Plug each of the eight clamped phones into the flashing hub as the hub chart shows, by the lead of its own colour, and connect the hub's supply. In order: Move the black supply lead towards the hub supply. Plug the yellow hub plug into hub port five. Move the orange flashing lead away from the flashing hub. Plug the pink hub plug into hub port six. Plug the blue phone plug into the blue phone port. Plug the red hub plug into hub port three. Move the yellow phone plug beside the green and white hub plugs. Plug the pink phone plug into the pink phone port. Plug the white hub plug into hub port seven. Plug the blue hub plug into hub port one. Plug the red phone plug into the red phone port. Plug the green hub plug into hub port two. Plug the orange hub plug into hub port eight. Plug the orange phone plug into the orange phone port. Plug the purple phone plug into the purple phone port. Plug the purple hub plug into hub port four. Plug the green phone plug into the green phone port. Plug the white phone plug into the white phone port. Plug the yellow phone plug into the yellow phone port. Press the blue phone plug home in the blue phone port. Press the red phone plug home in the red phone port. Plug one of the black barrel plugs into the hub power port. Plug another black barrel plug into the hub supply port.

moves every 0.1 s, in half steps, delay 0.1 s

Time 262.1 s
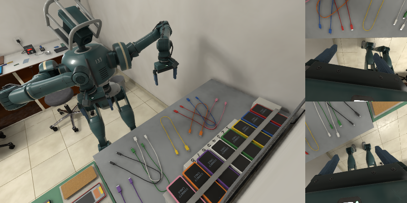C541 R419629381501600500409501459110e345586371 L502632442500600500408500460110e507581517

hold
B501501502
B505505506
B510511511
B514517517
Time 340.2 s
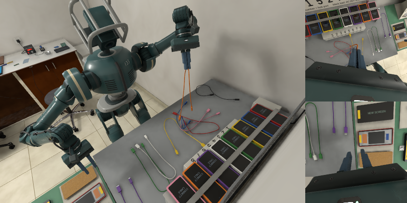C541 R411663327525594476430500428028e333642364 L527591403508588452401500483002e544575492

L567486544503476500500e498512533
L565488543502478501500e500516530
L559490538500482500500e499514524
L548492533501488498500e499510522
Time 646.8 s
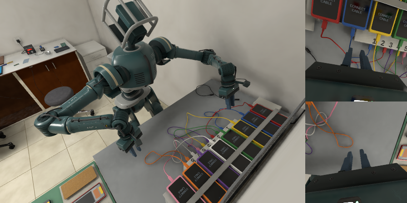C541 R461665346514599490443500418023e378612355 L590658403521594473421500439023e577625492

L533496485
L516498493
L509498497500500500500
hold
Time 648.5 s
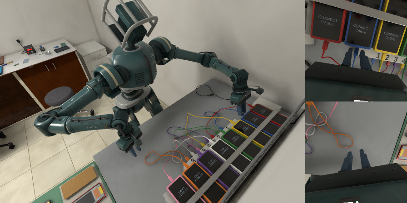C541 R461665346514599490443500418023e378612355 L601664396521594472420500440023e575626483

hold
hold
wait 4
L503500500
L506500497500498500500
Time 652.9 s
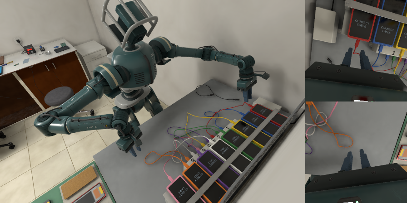C541 R461665346514598490443500418023e378612355 L616657414521594473420500440024e578622497

L516526479
L512524486
L504518493500500500500
L501510499
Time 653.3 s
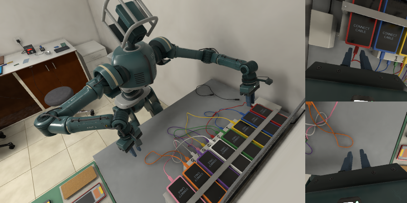C541 R461665346514599490443500418023e378612355 L619663409521594473420500440024e577624492

L501506499
hold
hold
L500500500500500500476
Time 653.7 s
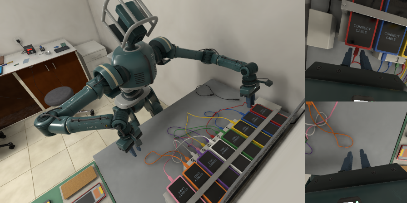C541 R461665346514599490443500418023e378612355 L619664409521594473420500440024e577624492

hold
hold
L500500500
hold
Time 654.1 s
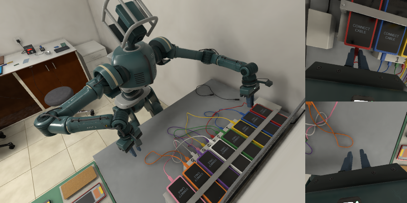C541 R461665346514598490443500418023e378612355 L619664409521594473420500440012e577624491

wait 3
L504500501
L507500499
L510500496
L511500495
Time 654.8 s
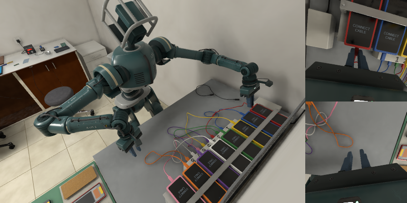C541 R461665346514598490443500418023e378612355 L619664409520594473420500440011e577624491

L511500492
L513500490
L514500489
hold
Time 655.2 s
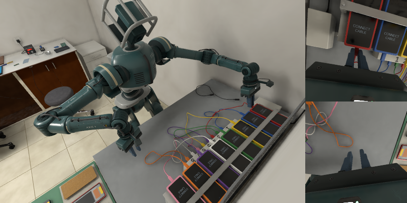C541 R461664346514598490443500418023e378612355 L619664409519595474420500440011e577624490

L513500490496498496500
L511500495
L509500497
L506500500
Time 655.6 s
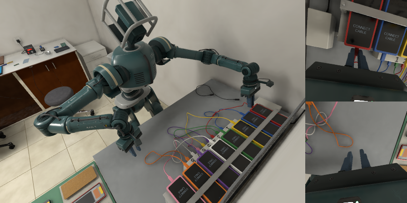C541 R461665346514598490443500418023e378612355 L619664409519595474420500440011e577624490

hold
L506500500
hold
hold
L500502500500500500500
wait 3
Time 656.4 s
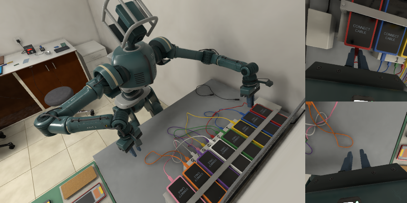C541 R461665346514598490443500418023e378612355 L619664409520594473420500440011e577625491

L501500501500500500511
hold
L500500500
hold
L497492500
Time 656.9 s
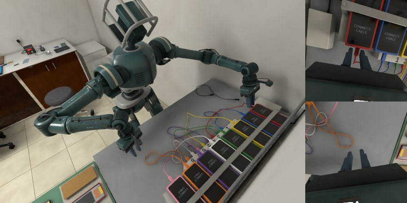C541 R461665346514599490443500418023e378612355 L619664409520594473420500440022e577625491

L494472508
L485456525500496500500
L469460555500486500500
L458480580500474500500
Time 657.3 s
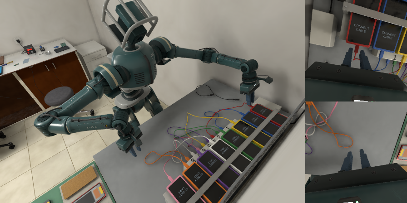C541 R461665346514599490443500418023e378612355 L617658413521594473422500438022e578623498

L452510591500460500500
L452530594500450500500
L452538594500444500500
L453538593501440501500e485500573
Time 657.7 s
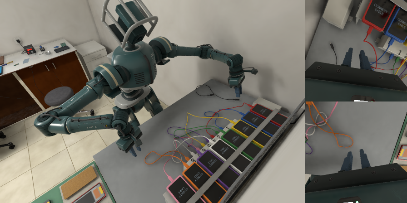C541 R461665346514599490443500418023e378612355 L608659429528594479440500420022e577625513

L453538590501440501500
L452540591500442500500
L452540594500444500500
L453540593500448500500
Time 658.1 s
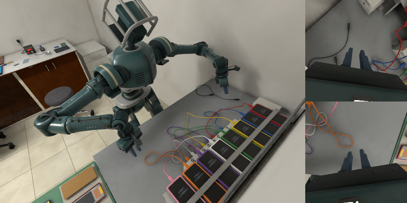C541 R461665346514599490443500418023e378611355 L598668449534594493480500402022e573625528

L456544587501458501500
L464542572501472501500
L477534545500486500500
L487524524
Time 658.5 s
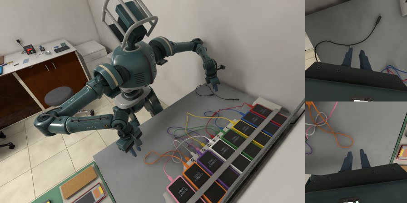C541 R461665346514599490443500418023e378611355 L588677467534594503511500401022e567623541

L494516511
L499508504
hold
hold
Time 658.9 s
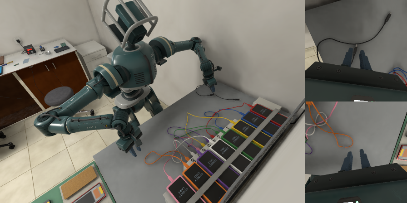C541 R461665346514599490443500418023e378611355 L587680471534594504512499401022e566622544

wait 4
L500500497
hold
hold
hold
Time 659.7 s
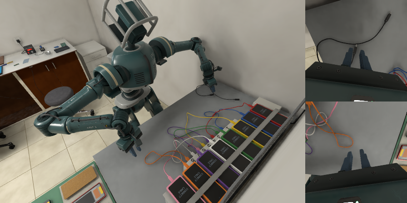C541 R461665346514599490443500418023e378611355 L587680470534594504512499401022e566622543

L499522499501502501500
L497542497
L496548499501502501500
L497540500
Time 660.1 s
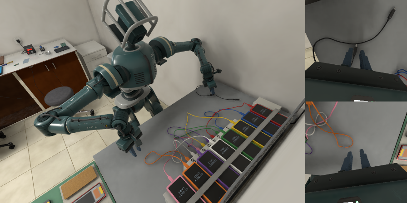C541 R461665346514599490443500418023e378611355 L586687470533594504511501401022e566624542

L500524500
L500508500
hold
hold
L500506500499500499500
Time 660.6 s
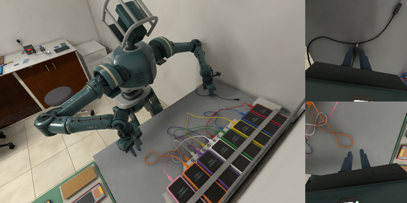C541 R461665346514599490443500418023e378611355 L586690470533594504511500401022e566625542

L501510499499500499478
L501508499
hold
hold
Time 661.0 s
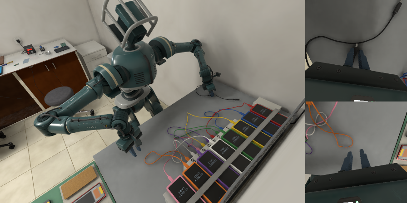C541 R461665346514598490443500418023e378611355 L586691469534594503511499401011e566626542

hold
hold
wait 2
L480496500
L462482492501502499500
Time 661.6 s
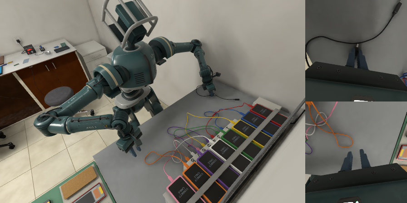C541 R461665346514599490443500418023e378611355 L586691470534594503511500401009e566626542

L465448473501510499500
L482424453500520500500e519492471
L497432428500532503500
L504452407501542501500
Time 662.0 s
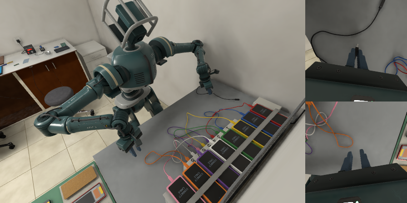C541 R461665346514599490443500418023e378612355 L580680463535594500501500400009e568626539

L507464395500548500500
L507468395500550500500
L507468398499552501500
L509468400499552501500
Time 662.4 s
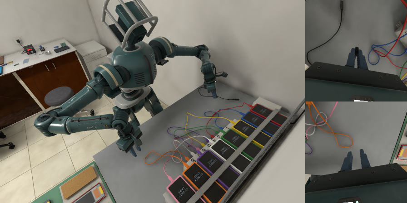C541 R461665346514599490443500418023e378612355 L581671438531594487461500408009e575629519

L509468400499550499500
L507470398499550499500
L506468394500546500500
L507474395500542500500
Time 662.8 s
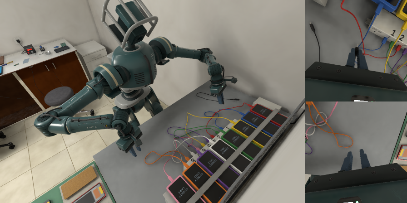C541 R461665346514598490443500418023e378612355 L583665419525594478433500426009e577629507

L507514412499530499500
L507560438499516499500e491518456
L505590468e489530483
L504596487e489534500
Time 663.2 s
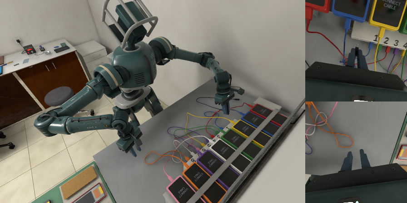C541 R461665346514599490443500418023e378612355 L584673401521594473420501439009e575632491

L503576500e490530504
L501546501500500500500
L501522499
L503510497
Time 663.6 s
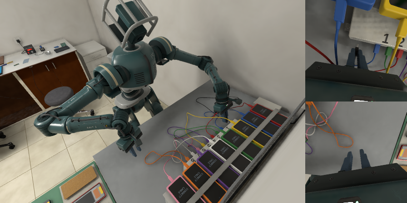C541 R461665346514598490443500418023e378611355 L585684401521594473420500440009e574636491

hold
hold
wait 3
L501500496499502501500
L503500492
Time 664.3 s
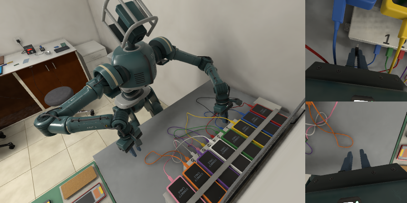C541 R461665346514599490443500418023e378611355 L585685401521594473420500439009e574636491

L504502490497500500500
L504500490
L506500492500500500500
L507498490
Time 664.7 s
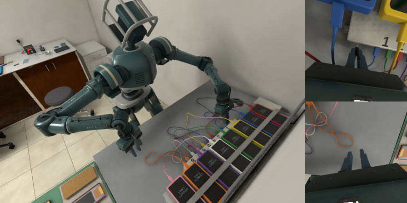C541 R461665346514599490443500418023e378611355 L586685399520594472420499440009e573637489

L507498490
L509500489
L510500487
L513500485
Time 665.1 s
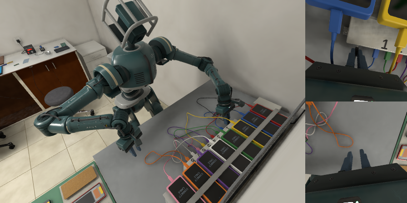C541 R461664346514598490443500418023e378611355 L587685398520594473420499440009e573636488

L514500483
L514500483
L507500490
L506500494
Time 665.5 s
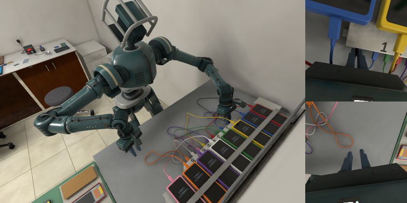C541 R461664346514598490443500418023e378611355 L588685396519594473420499440009e573636486

L503500497
L500500500
L499500501
hold
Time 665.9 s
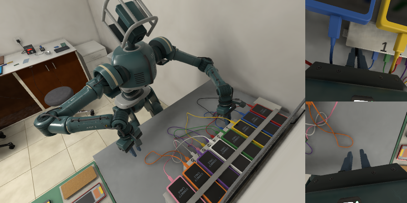C541 R461665346514599490443500418023e378611355 L588685396520594472420499440009e573636487

hold
L500498500500500500513
hold
hold
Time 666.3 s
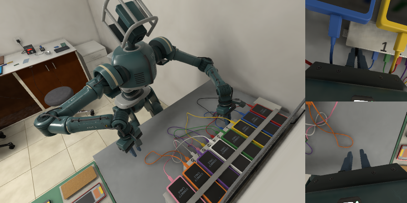C541 R461665346514599490443500418023e378611355 L588685396520594472420499440014e573637487

hold
L499490501
L497472506
L496442507501496499500
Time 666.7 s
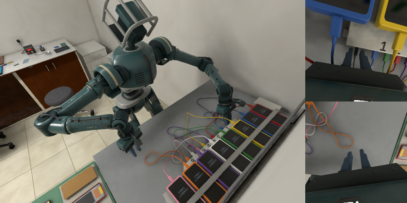C541 R461665346514599490443500418023e378611355 L588683397520594472420499440022e573636487

L496412510501492499500
L508404526500484500500
L530418554500474500500e516462534
L551446576501468501500e515470553
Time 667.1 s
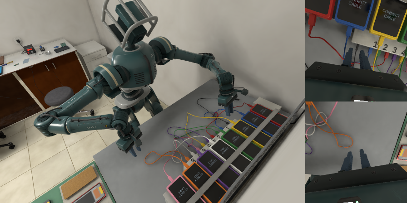C541 R461665346514599490443500418023e378611355 L588666401524594474426500433022e575630489

L564476586501464501500e510482562
L569498592500460500500
L569510592500458500500
L568520590500458500500
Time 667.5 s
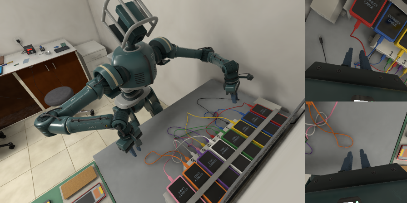C541 R461665346514599490443500418023e378612355 L604662422530594483451500413022e577626505

L567530589500458500500
L567540586500462500500
L565550584501464501500
L560552579503470500500e491502539
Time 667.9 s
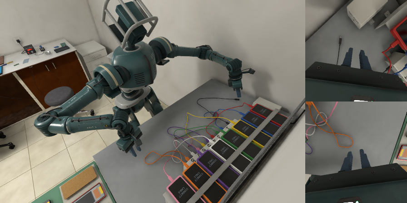C541 R461665346514598490443500418023e378612355 L617668439533594491475499403022e576627514

L550550569501480499500e492498535
L536542549499488499500
L521530527500496500500
L510518513
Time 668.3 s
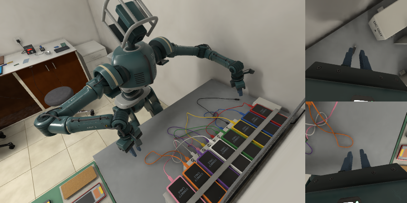C541 R461665346514599490443500418023e378612355 L626678451534594496488499401022e575628521

L504512507
hold
hold
hold
L490522498499508499500
